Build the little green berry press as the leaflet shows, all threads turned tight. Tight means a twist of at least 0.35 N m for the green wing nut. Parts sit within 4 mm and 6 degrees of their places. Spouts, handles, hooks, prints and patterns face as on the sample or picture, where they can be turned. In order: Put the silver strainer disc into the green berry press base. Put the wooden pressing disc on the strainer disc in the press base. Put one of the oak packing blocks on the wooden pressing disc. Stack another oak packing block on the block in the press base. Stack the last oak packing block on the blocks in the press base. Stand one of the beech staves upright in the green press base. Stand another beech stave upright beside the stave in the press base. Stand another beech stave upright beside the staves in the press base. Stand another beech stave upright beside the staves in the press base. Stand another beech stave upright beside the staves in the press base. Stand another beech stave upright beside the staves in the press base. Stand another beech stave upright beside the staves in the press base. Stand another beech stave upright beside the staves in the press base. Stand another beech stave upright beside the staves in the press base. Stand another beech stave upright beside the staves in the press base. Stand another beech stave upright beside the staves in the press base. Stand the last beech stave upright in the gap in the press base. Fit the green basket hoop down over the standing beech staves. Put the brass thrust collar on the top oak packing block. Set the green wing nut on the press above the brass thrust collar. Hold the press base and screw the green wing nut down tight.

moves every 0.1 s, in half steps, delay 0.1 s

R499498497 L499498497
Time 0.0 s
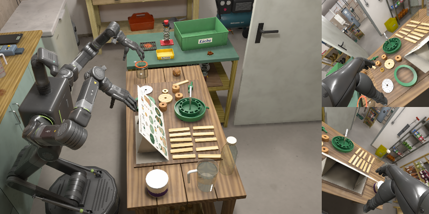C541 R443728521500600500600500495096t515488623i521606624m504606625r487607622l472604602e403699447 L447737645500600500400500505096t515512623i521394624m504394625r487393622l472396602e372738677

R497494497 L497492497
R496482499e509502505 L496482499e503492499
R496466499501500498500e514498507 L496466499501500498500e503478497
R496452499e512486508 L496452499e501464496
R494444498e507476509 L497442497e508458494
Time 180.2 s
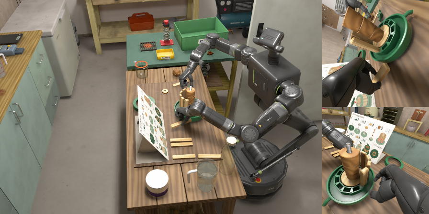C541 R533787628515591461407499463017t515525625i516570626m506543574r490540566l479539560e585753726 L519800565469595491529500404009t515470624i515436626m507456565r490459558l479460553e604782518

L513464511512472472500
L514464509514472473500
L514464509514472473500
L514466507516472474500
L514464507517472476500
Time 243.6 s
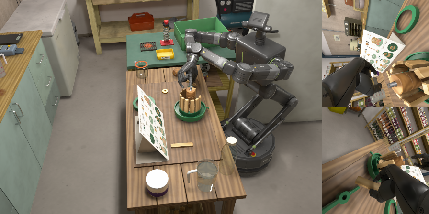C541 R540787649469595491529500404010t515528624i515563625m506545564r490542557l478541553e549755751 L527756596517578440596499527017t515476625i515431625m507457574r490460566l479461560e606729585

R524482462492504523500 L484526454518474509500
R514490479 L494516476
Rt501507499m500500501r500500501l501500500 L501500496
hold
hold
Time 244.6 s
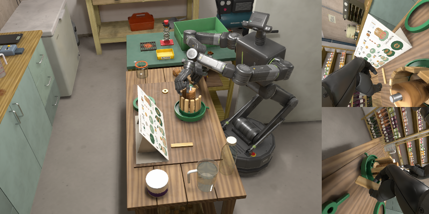C541 R543783641455588487526499403010t516528625i515563625m506545565r490542558l479541553e546754745 L524762588522586454590500543017t515476625i515431625m507457574r490460566l479461560e605731584

hold
R511492481498502512500 L495514477507488505500
R522484463496506522500 L488528455516474510500
R528478451494506530500i501492498 L487540440522466514500
R528478451494506530500i501493498 L489538441522466516500
R528478452494506530500 L491538442520468516500
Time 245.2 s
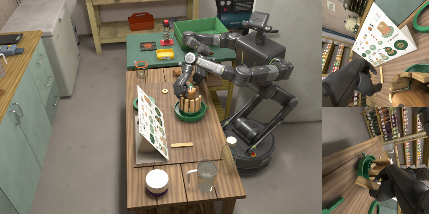C541 R545780634442581487523500403010t516528625i515563625m506545565r490542558l479541553e542754734 L521768580523592467582500558017t515476625i515431625m507457574r490460566l479461560e604736583

R527478454494506530500 L491536442519468517500
R527480454494506530500 L493536442517468519500
R527482454494506530500 L496536441516466521500
R528486452494506530500e496494416 L497538442516468521500
R525492454494506528500e502494416 L498538440515468522500
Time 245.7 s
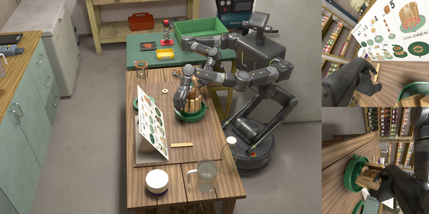C541 R550776624425565487518500402010t516528625i515562625m506545565r490542558l479541553e540754719 L518777568516598486565500576017t515476625i515431625m507457574r490460566l479461560e605741581

R525500454496506528500 L499538442513468522500
R525508454496506528500 L502538441511466523500
R528516452496506530500 L503540444511468523500
R525520454496506528500 L506538443508468524500
R520522456496506528500 L505538444508468524500e514522479
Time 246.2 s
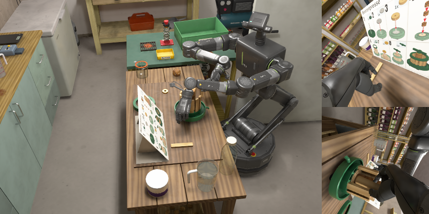C541 R555776612411544489512500401010t516528625i515562625m506545565r490542558l479541553e542754698 L517787553499600500541500591017t515476625i515431625m507457574r490460566l479461560e607748576

R513520462498506525500 L505540444506466525500e513522481
R506520470497504520500 L507540445506466525500
R497520480497502514500 L509540446504468525500
R487516489499500508500 L509536450502470524500
R482512496 L508534454500472523500
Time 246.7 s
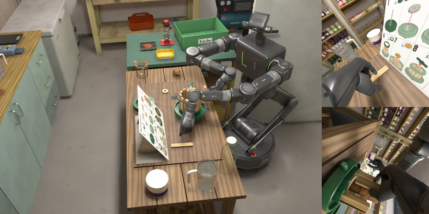C541 R557781603404526492508500400010t516528625i515562625m506545565r490542558l479541553e546758684 L517798539477597503513500599017t515476625i515431625m507457574r490460566l479461560e611754570

R484506498 L508526467500478517500
R489504500 L506516477500486511500
Re499494502 L503504491500494506500
hold
hold
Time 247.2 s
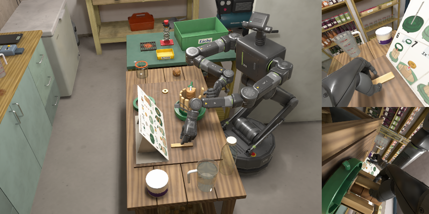C541 R554783602403525492508500400010t516528625i515562625m506545565r490542558l479541553e545759686 L518804531465593499497500600017t515476625i515431625m507457574r490460566l479461560e613759568

hold
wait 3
R501496504 L501496504
R500496506
hold
R501498503500502500500
